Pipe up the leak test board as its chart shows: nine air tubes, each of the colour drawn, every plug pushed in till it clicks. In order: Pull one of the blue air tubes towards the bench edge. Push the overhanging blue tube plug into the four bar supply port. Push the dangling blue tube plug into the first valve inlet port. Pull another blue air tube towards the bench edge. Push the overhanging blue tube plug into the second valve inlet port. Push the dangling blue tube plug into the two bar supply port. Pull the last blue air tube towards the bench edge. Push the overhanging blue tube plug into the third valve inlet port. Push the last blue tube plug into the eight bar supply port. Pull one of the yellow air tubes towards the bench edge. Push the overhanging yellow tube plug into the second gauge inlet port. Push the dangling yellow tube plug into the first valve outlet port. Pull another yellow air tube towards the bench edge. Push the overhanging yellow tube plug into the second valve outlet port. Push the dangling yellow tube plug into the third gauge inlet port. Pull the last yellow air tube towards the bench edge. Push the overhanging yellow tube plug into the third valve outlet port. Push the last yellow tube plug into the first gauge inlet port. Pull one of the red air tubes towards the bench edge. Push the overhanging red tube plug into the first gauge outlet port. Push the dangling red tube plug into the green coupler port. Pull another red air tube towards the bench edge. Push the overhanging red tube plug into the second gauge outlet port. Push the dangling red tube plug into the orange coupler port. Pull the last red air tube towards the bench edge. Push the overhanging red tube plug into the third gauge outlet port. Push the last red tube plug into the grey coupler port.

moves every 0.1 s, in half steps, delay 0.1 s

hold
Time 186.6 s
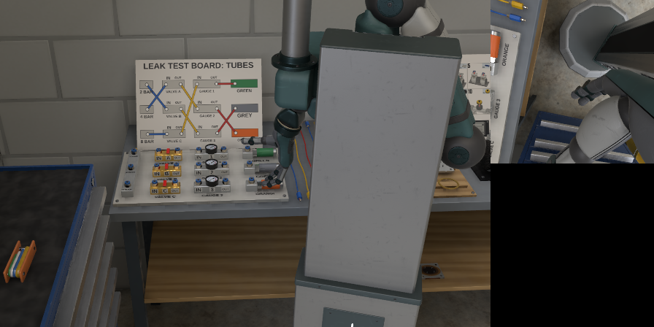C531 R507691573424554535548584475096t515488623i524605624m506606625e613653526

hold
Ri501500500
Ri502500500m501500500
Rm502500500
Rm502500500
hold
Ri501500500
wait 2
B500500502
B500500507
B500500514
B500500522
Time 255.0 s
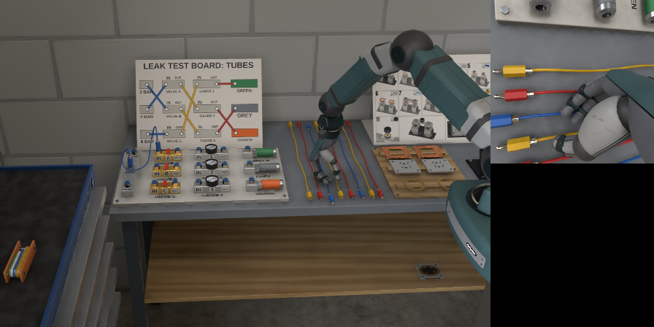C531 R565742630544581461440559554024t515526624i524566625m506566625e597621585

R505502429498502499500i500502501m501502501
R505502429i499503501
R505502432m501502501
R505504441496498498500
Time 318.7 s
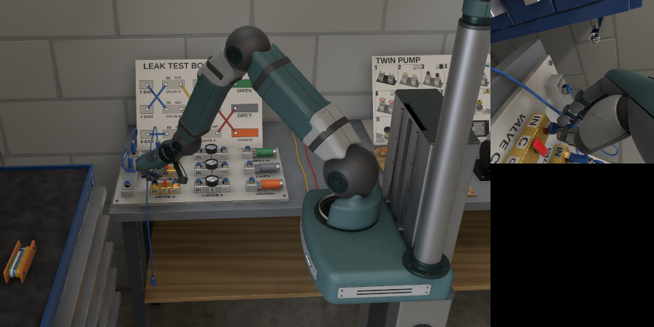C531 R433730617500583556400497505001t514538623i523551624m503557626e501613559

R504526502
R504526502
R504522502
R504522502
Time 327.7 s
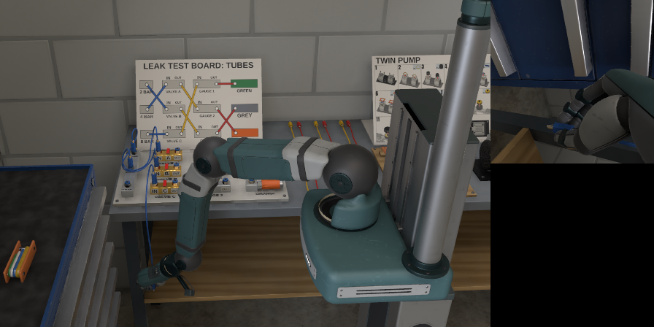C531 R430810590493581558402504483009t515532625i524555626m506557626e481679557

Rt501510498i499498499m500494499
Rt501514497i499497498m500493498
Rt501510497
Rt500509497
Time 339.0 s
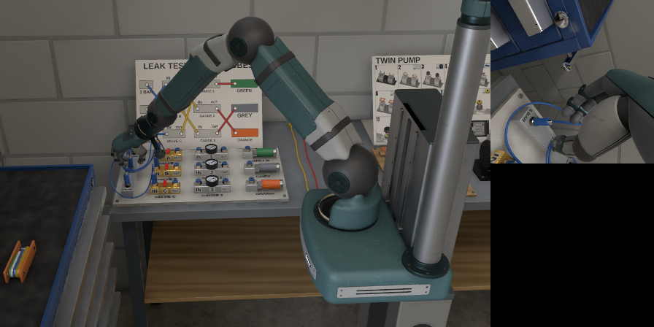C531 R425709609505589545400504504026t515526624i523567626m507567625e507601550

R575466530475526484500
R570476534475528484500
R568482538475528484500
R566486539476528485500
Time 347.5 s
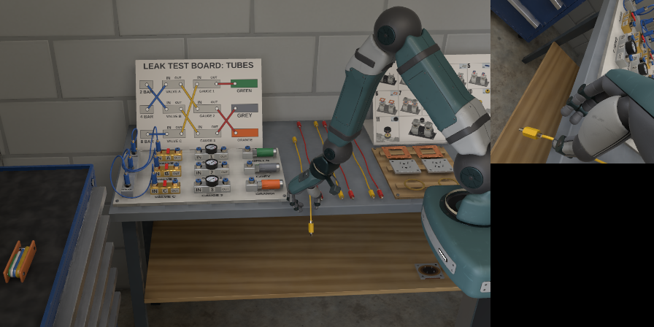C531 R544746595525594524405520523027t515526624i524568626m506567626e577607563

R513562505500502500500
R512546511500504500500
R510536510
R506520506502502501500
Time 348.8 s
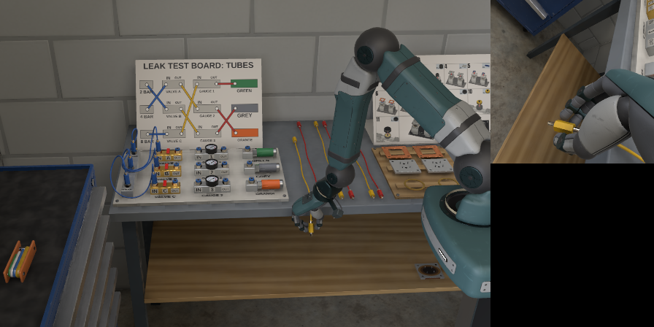C531 R547759596526593525405520525017t515530624i524561625m506561625e573617570

Rt500503500i500495500m500495500
Rt500504500i500495500m500495500
Rt500499500i500495500m500497500
Ri500494500m500500499
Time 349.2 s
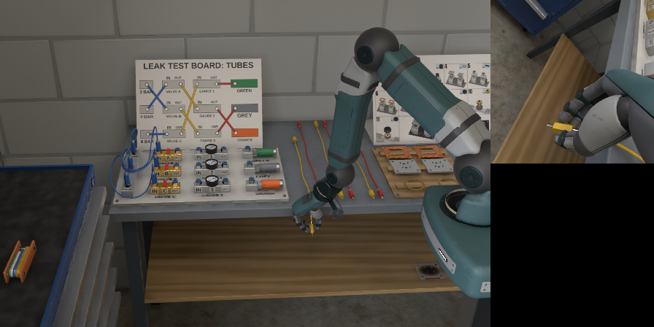C531 R547759596526593525405520525009t515532624i524556626m507556626e573617570

Rt500503499i500499499m500498499
Rt501510498i499499499m500496498
Rt501515496i499498498m499493497
Rt501515496i499496498m499493497
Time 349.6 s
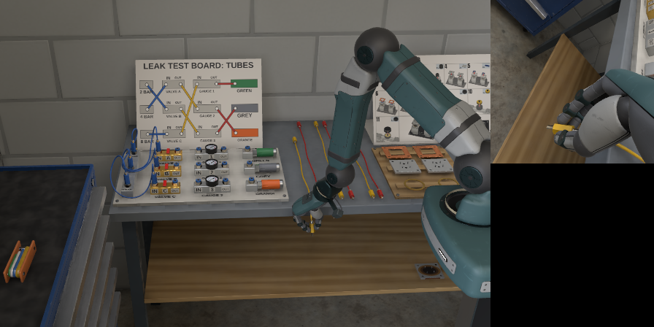C531 R547759596526593525405520525007t515533624i524554625m507556625e573617570

Rt501513496i499495498m499492497
hold
hold
R501484489500498500500t500512496m500492496
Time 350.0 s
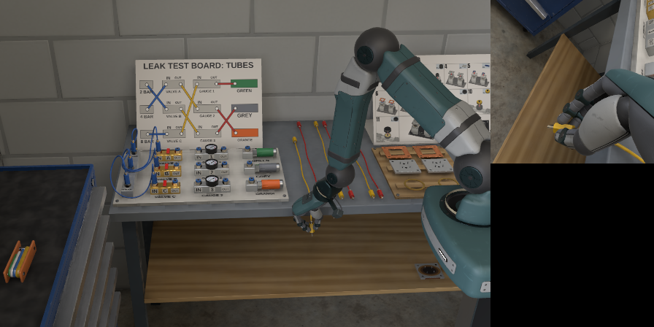C531 R547759596526593525405520525005t516534624i524553625m506556626e573617570

R502466476500496500500
R501442469500494500500
R503424470498494499500
R502408476
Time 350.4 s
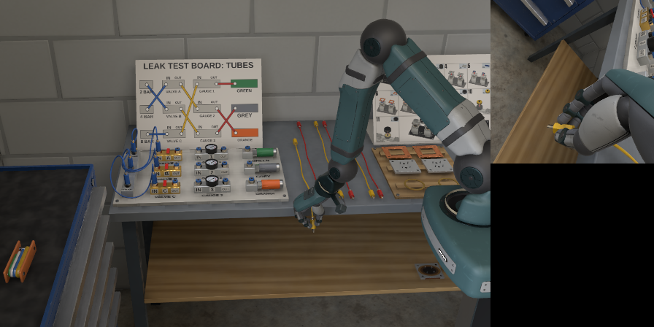C531 R547751592525593526404519522005t516534624i524553625m507556626e575610565

R502398483497496496500
R501394489
R500392491497498496500
R500392491
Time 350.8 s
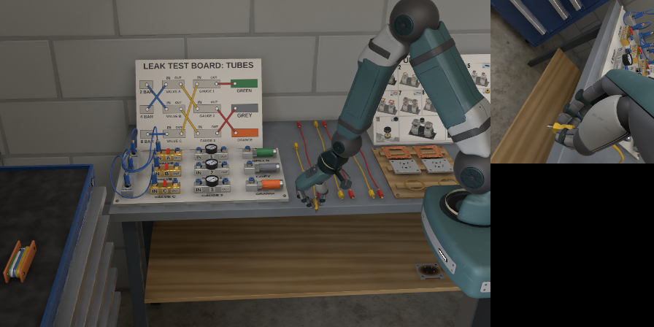C531 R548727588526593525404521519005t516534624i524553625m507556626e590591550

R500392491496498495500
R498392492496498495500
R497390494495498493500
R495390493495498493500
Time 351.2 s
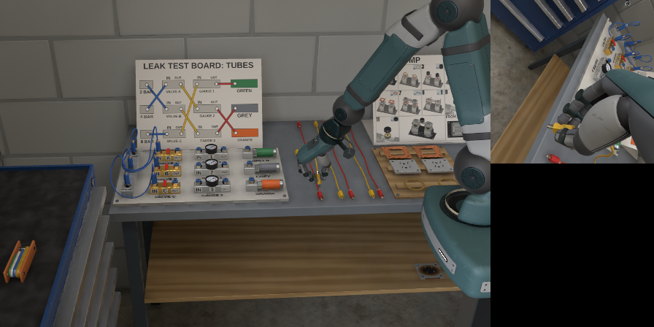C531 R547705586528593523405525517005t516534624i524553625m507556626e605581536

R496392491493498492500t499512496i499497499m499491495
R496392491493498492500
R495390493493496492500
R493390492493496492500
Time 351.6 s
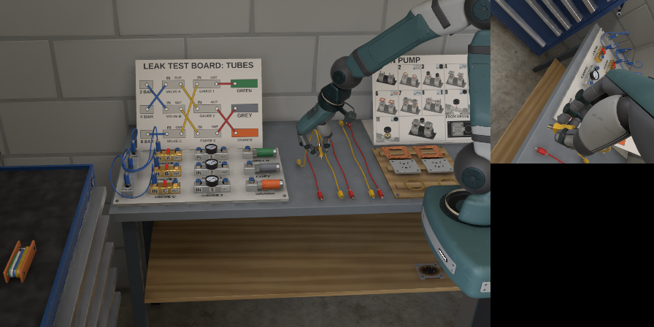C531 R547686584532593520405529514005t516534624i523553625m507555625e614579529

R493392492493498492500
R493392492493498492500
R493392492493496492500
R492398489495496493500
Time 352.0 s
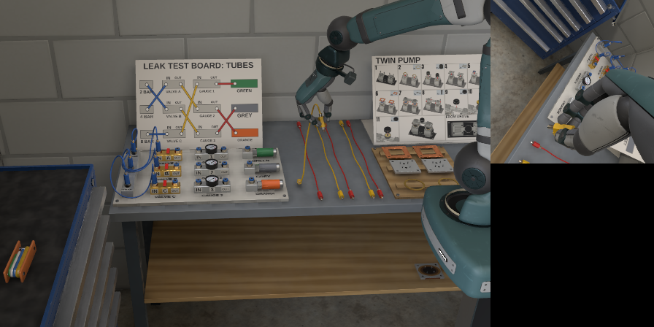C531 R546664582536592517407535511005t516534624i523553625m507555625e621578523

R491412484495494493500
R482456470497490496500
R476506457500486500500
R472540451503484504500
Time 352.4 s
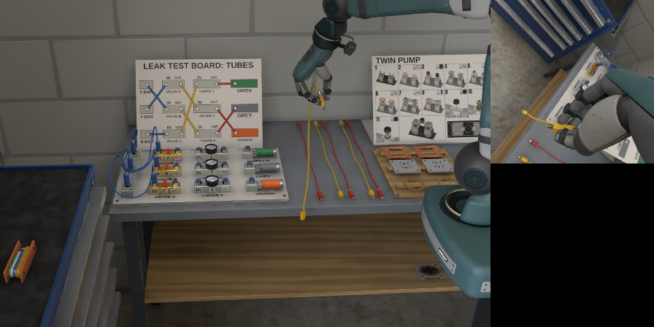C531 R543651576538591518407538503005t516534624i523553625m507555625e623578521

R476552452502486505500
R478550461502488505500
R482542467502490505500
R488524480
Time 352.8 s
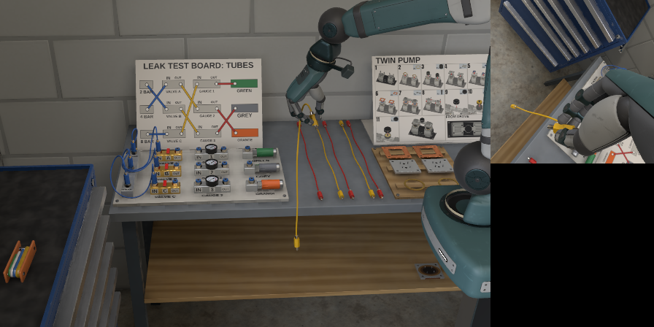C531 R538661568533591523406535495005t516534624i523553625m507555625e623578521

hold
hold
R499500497
Rt498512496i500498499
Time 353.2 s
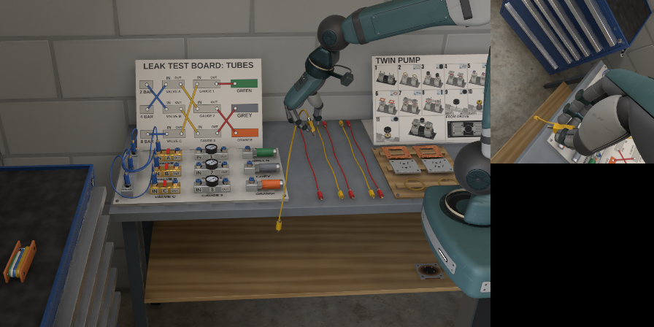C531 R538662567532592523406534495005t516534624i523553625m507555625e623578521

B504500500
B515500500
B530500500
B545500500
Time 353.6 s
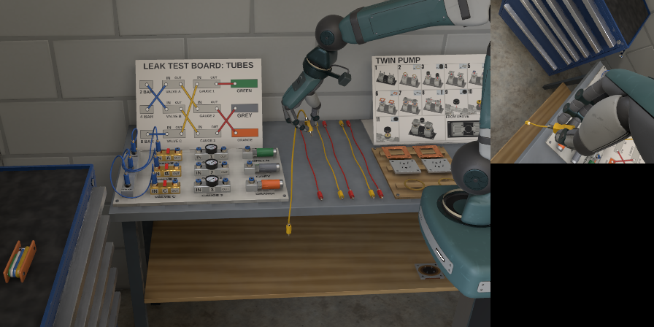C531 R535661567532592523406534495005t515534624i524553625m507556625e621578521

B555500500
B559500500
B555500500
B546500500
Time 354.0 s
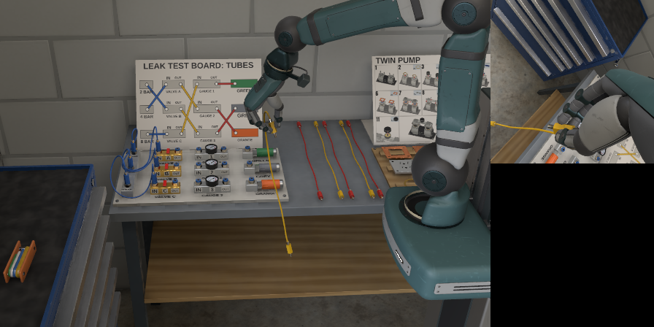C531 R512662565532592523406534495005t515534624i524553625m507556625e600578520

R504498500500500500500 B533500500
B517500500
hold
hold
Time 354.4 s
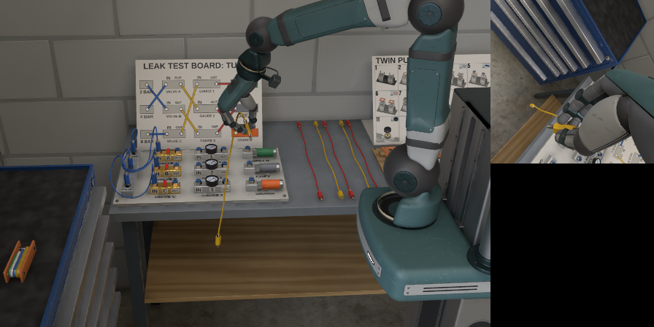C531 R500662564533592523406535495005t515534624i524553625m507556625e586578519

R502498501
hold
hold
hold
